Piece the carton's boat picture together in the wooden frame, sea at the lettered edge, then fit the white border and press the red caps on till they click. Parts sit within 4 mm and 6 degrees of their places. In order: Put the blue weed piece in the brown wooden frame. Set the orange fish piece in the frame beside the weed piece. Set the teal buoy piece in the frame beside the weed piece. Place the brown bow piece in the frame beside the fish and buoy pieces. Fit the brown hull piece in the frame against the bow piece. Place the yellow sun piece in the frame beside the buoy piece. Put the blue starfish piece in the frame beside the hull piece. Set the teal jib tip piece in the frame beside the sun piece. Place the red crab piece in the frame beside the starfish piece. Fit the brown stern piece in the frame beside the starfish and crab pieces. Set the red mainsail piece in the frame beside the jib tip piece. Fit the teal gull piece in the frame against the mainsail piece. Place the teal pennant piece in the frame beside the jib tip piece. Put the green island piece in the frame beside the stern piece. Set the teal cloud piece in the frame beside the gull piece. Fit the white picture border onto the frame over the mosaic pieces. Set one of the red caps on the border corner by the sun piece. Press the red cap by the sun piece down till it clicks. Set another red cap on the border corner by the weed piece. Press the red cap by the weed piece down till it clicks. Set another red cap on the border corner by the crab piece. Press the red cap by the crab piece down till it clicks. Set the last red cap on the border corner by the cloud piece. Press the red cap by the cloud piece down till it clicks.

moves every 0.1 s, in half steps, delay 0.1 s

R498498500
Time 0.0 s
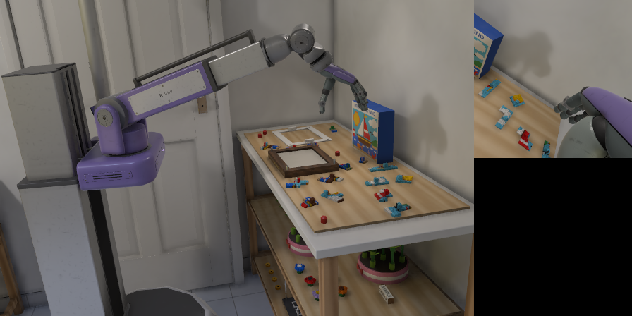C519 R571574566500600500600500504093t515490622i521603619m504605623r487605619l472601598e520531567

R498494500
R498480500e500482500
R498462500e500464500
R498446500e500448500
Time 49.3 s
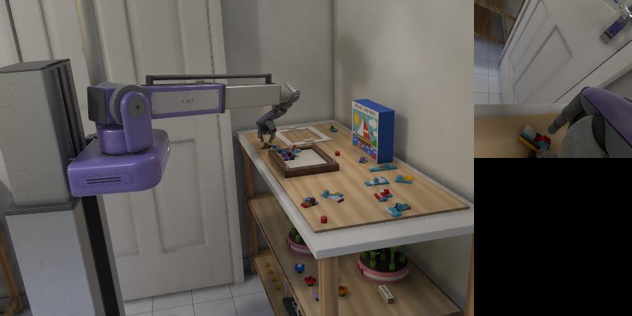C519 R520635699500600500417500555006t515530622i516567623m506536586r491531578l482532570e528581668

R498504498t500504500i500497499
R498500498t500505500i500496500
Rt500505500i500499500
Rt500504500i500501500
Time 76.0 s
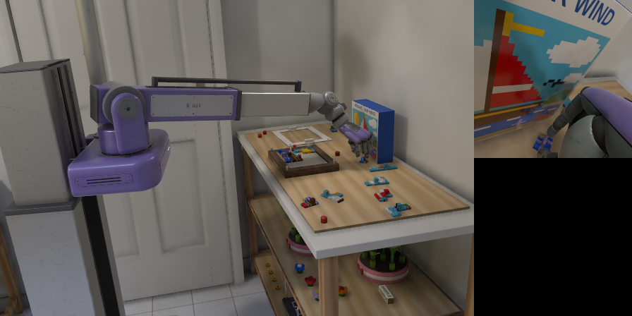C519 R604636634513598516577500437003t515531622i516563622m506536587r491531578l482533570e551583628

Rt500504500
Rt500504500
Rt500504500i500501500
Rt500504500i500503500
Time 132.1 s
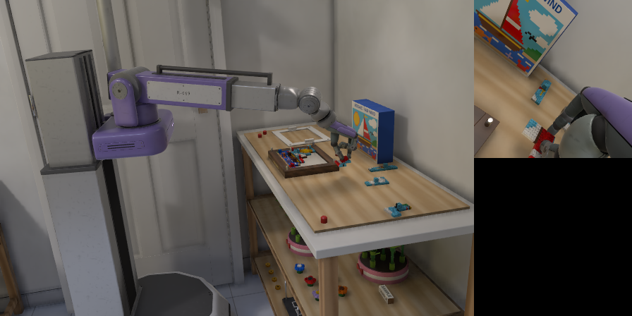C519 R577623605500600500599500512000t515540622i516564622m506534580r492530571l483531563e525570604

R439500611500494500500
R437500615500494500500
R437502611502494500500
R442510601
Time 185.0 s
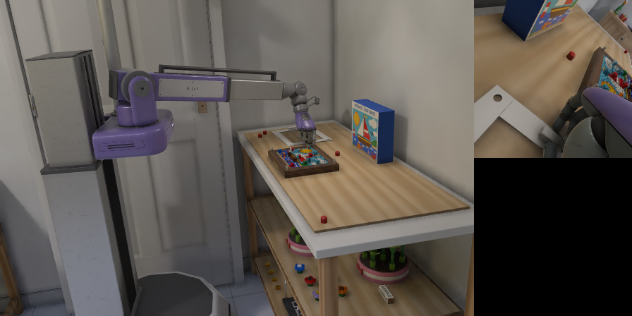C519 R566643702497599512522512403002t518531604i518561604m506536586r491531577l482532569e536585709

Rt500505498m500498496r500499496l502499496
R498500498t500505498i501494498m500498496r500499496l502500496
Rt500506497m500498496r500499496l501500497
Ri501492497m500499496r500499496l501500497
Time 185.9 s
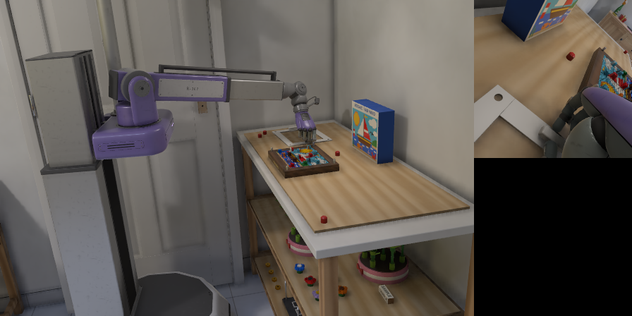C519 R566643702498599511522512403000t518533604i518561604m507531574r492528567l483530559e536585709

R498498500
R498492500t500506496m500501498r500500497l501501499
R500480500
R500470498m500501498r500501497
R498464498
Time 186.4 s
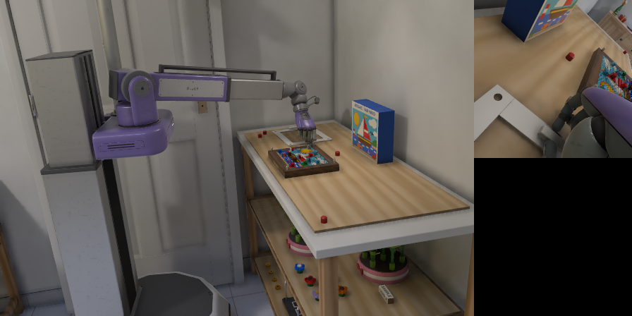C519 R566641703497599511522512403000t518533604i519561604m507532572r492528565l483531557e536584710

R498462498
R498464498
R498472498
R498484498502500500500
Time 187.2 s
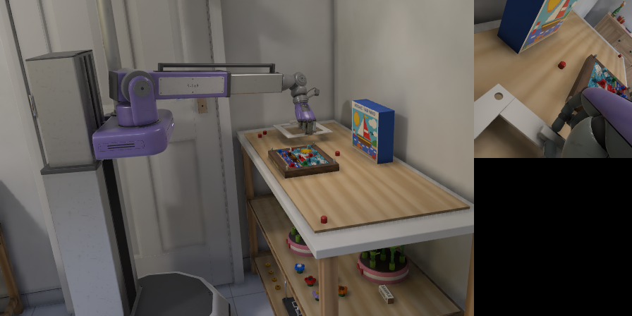C519 R566633702497599512522512403000t519533605i519561604m507533571r492529564l483531556e536576709

R490468457
R485470428502500500500
R479478400
R477488385504502500500
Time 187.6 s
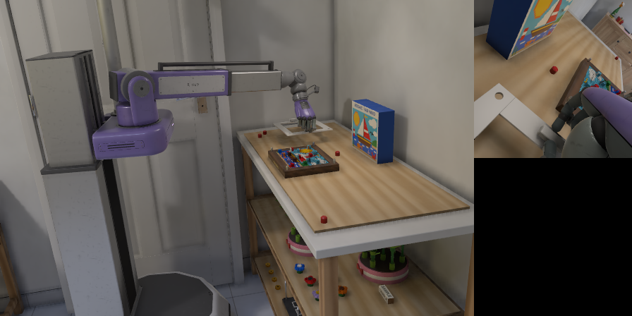C519 R564628693497599512522513403000t519533605i519561604m507533571r492529564l483531556e533571698

R475494377
R475496377
R475498377500500498500
R474498375502500498500
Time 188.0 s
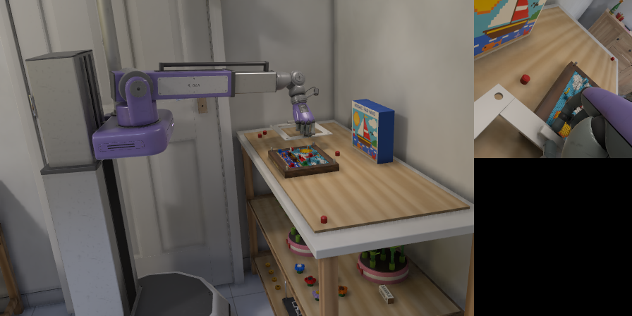C519 R559627669497599514521514403000t519533605i519561604m507533570r492529564l483531556e527571676

R474498375
R475496377
R475498377500502500500
R477498379
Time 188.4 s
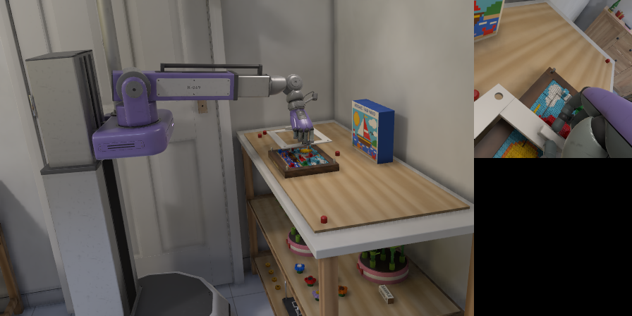C519 R554627645498599515521515403000t519533605i519561604m507533571r492529564l483531556e521570655

R478500387502502498500
R479502404
R484504430
R492504457
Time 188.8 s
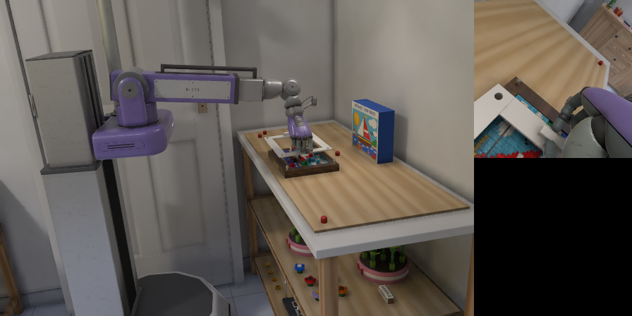C519 R550628624499599516520516403000t519533605i519561604m507533571r492529564l483531556e516571639

R496502480
hold
R498498498
hold
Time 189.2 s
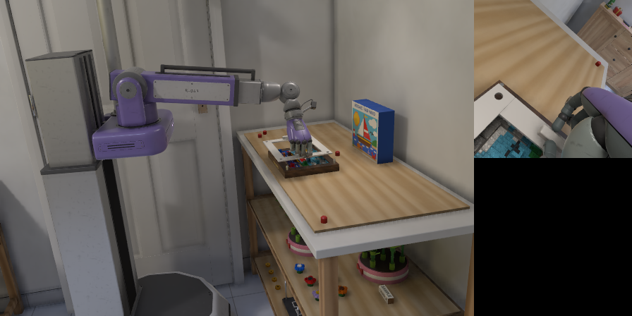C519 R549628620499599516520516403000t519533605i519561604m507533570r492529564l483531556e515571637

hold
R505500492
R512502483
R518504476502500500500
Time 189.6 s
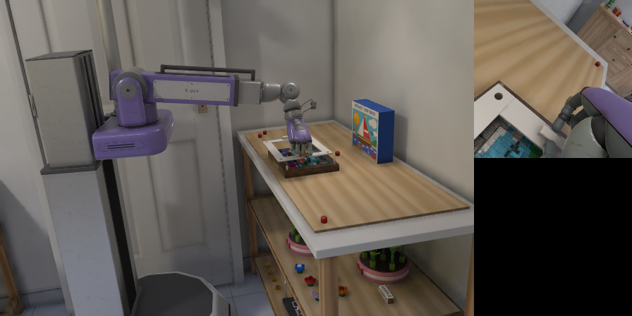C519 R549629620499599516520516403000t519533605i519561604m507533570r492529564l483531556e516571637

R521506474
R516508477502500500500
R509508485
hold
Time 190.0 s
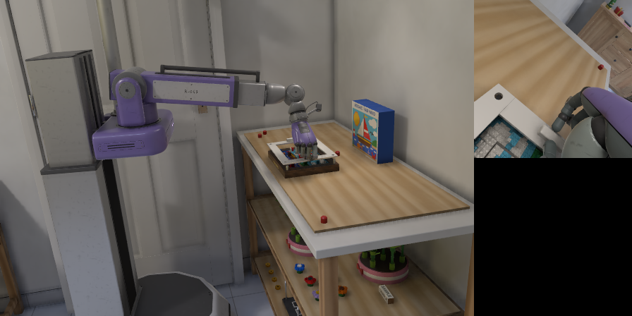C519 R553630615499599516520516403000t519533605i519561604m507533570r492529564l483531556e520573632

hold
hold
R498500498502498498500
R498502498
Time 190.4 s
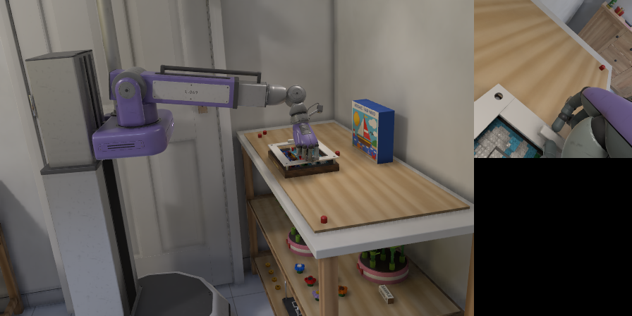C519 R554631615499599516520516403000t519533605i519561604m507533570r492529564l483531556e520573632

R498506498
R500508500
R500510500
R498508500
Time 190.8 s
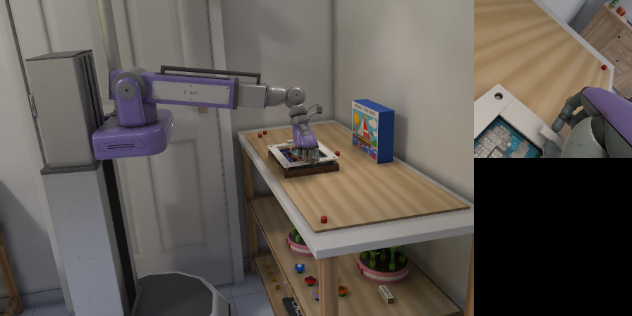C519 R554632615499599517521517404000t519533605i519561604m507533570r492529564l483531556e520574632

R498504498
R498500498
hold
hold
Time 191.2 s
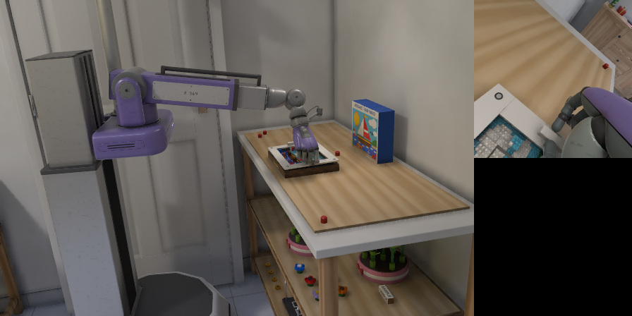C519 R554634615499599517521517404000t519533605i519561604m507533570r492529564l483531556e520575632

R498502500
R498504500
R498506500
R500506498
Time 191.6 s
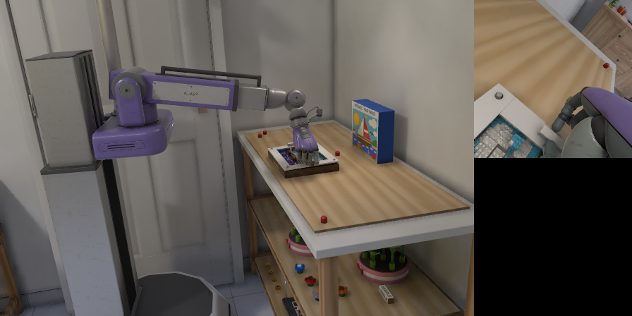C519 R554635615499599517521517404000t519533605i519561604m507533570r492529564l483531556e520576632

R500504498
hold
R498500500
hold
hold
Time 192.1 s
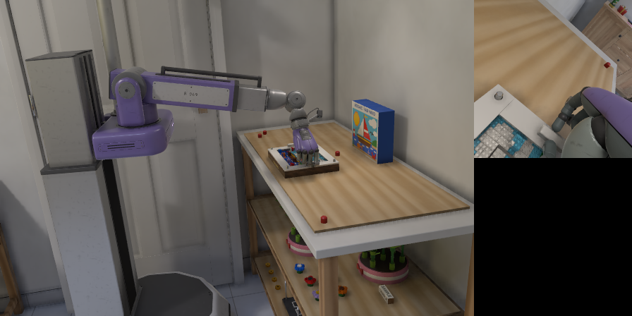C519 R554636615499599517521517404000t519533605i519561604m507533570r492529564l483531556e520577632

R498490500
R498480500
R498472500
R498472498
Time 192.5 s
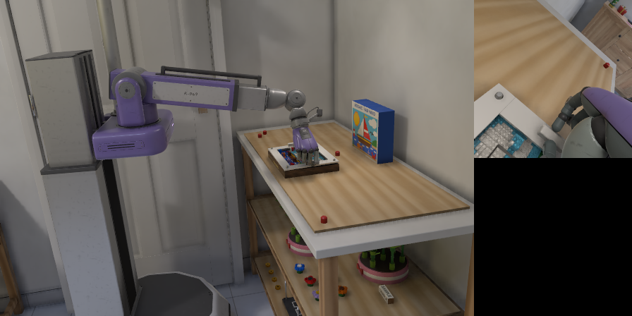C519 R554633615499599517521517404000t519533605i519561604m507533570r492529564l483531556e520574632

R498480498
hold
hold
hold
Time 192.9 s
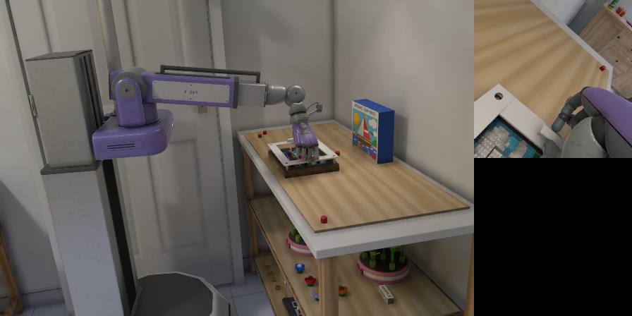C519 R554630615499599517521517404000t519533605i519561604m507533570r492529564l483531556e519573632

R500500500
hold
R498502498502500498500
R498502498
hold
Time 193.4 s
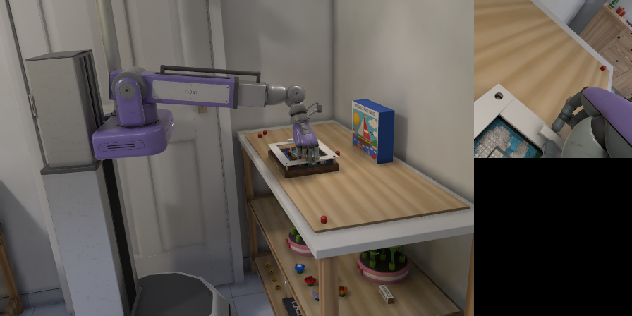C519 R554631615500599517521517404000t519533605i519561604m507533570r492529564l483531556e519573632

hold
Rt498507495m500500499
hold
hold
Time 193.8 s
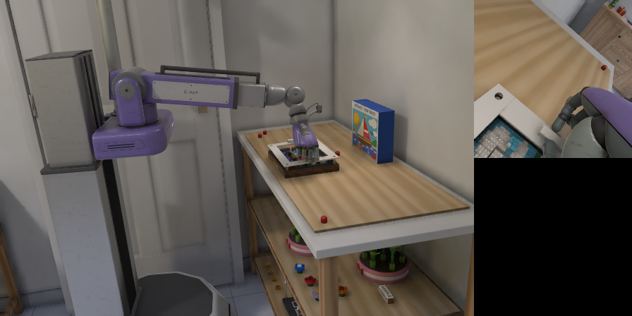C519 R554631615500598517521517404000t518533605i519561604m507533570r492529564l483531556e519573632

R498500500
R498500500500500502500
R498504500
R500506498500500502500
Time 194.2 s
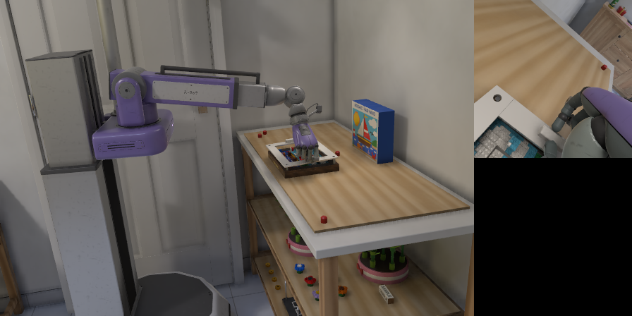C519 R554631615500599517521517404000t518533605i519561605m507533570r492529564l483531556e519573632

R500510498
R498510498
R498510498
hold
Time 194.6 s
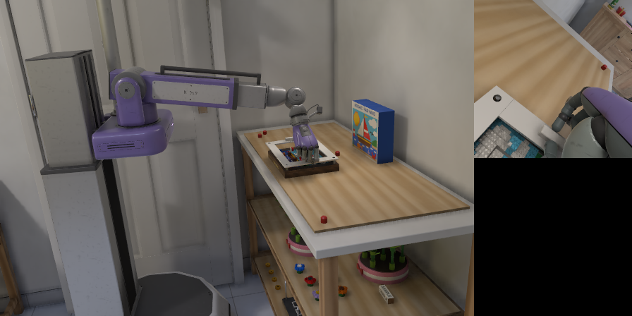C519 R554632615499599516521516404000t518533604i519561604m507533570r492529564l483531556e520574632

hold
R498506500
R498502500
R500500500
R500498498
R498498498
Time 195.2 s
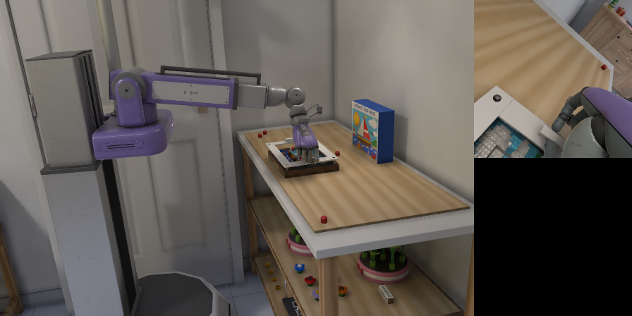C519 R554632615499599517521516404000t518533604i519561604m507533570r492529564l483531556e520574632

R498498498
hold
hold
R498496500500502500500
hold
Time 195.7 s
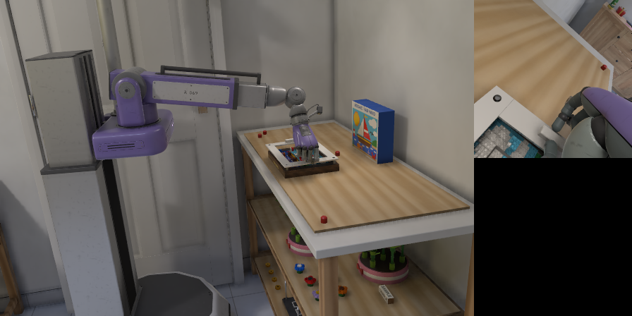C519 R554632615499599516521516404000t518533604i519562604m507533570r492529564l483531556e520574632

R500494500500504498500
R500492498498504498500
hold
R500496498500502500500
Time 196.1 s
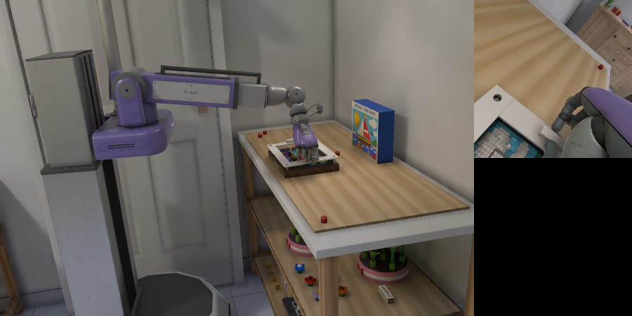C519 R554631615500599515519515403000t518533604i519562604m507533570r492529564l483531556e520574633

hold
R498496500
hold
R498498500
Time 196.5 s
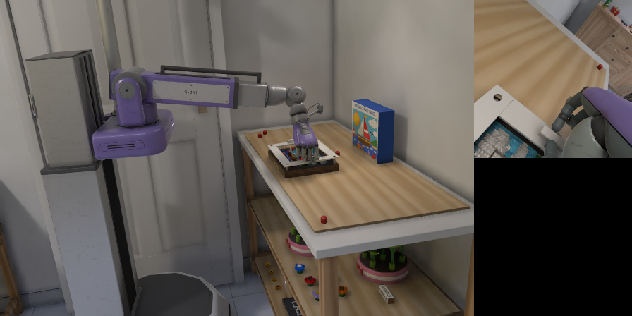C519 R554631615500599515518515403000t518533604i519562605m507533570r492529564l483531556e520573633

hold
hold
R500500498502502500500
R500504498502504500500
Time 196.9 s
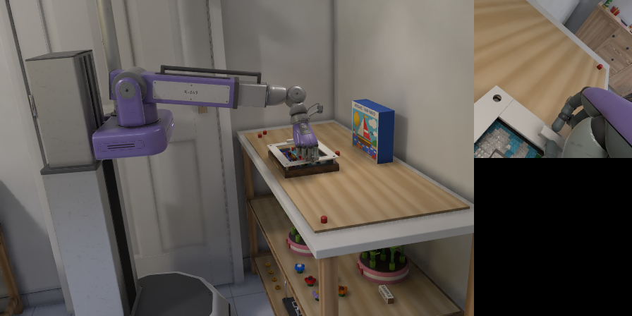C519 R554631615500599515518515403000t518533604i519562605m507533570r492529564l483531556e520573633

R498506498
R498508498
R498508498
R498508498
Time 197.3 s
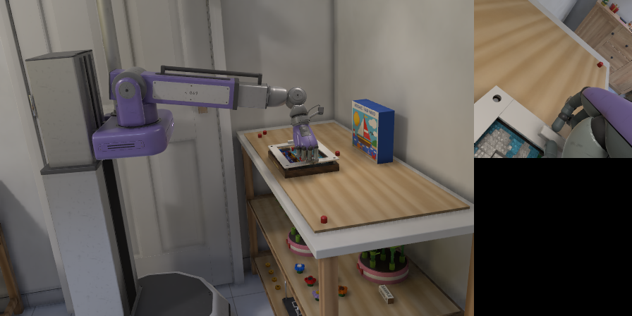C519 R554633615500599515516515403000t518533604i519561605m507533570r492529564l483531556e521575633

R498506498
hold
hold
R500490498t501506496
R500484498
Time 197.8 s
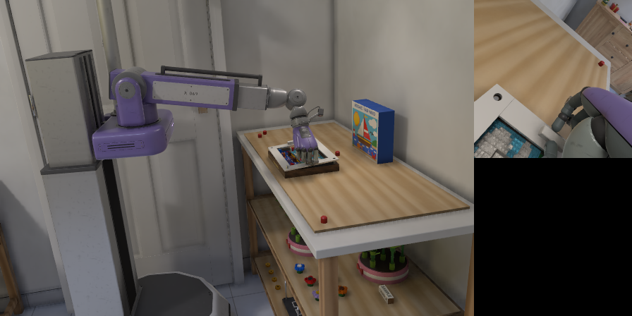C519 R554634614500599515517515403000t517533604i519561605m507533570r492529564l483531556e521575633

R500480498
R498480500
hold
R498492498
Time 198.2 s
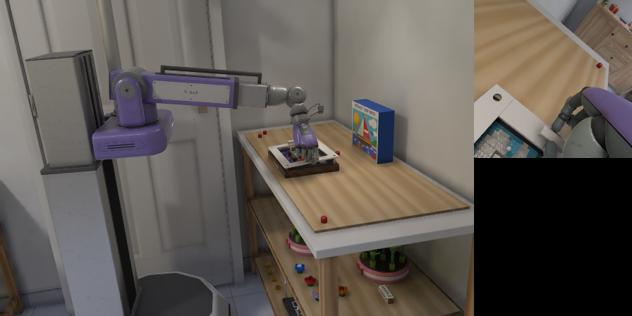C519 R554630615500599515517515403000t518532605i519561604m507533570r492529564l483531556e520573633

hold
hold
hold
R500500500504498500500
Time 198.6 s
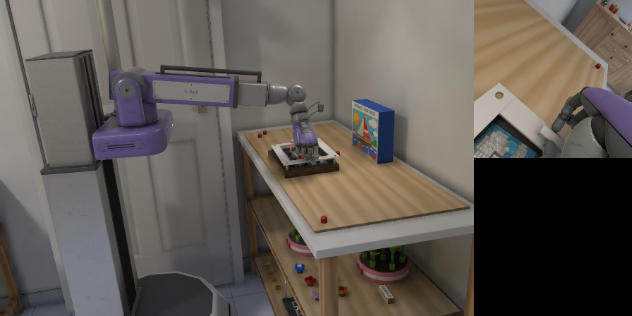C519 R554630614500599515516515403000t519532605i519561604m507533570r492529564l483531556e521573632

hold
R498502500506496501500
R496502502506496499500
R498500502506496499500
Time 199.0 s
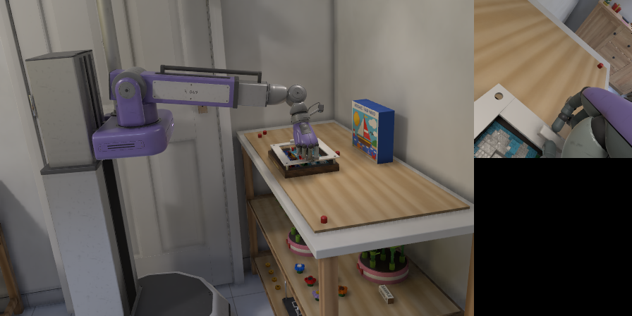C519 R554631615500599517518517403000t519532605i519561604m507533570r492529564l483531556e521573632

R498498500504498500500
hold
R498498498502500500500
hold
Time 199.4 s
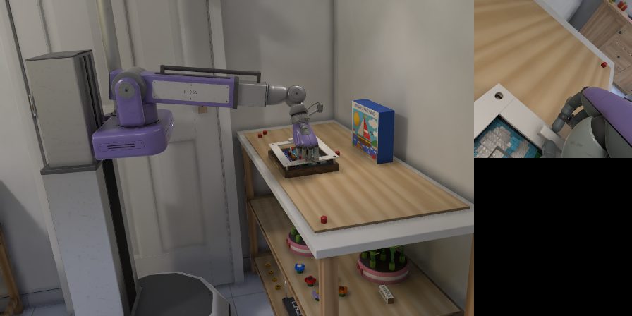C519 R554631615500598520519519404000t519532605i519561604m507533570r492529564l483531556e520573631

hold
hold
R500498500500498502500
hold
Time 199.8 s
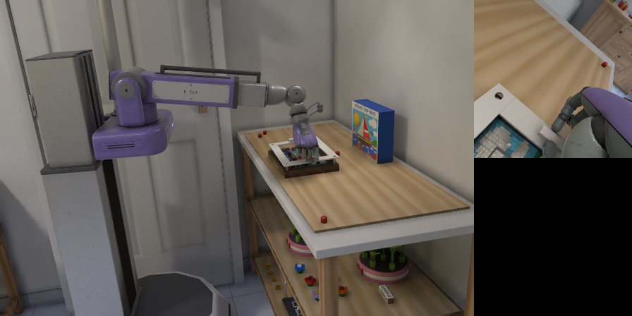C519 R554631615500598520520520404000t519532605i519561604m507533570r492529564l483531556e520573631

R498498500502496502500
Rt499507494i501492496
hold
hold
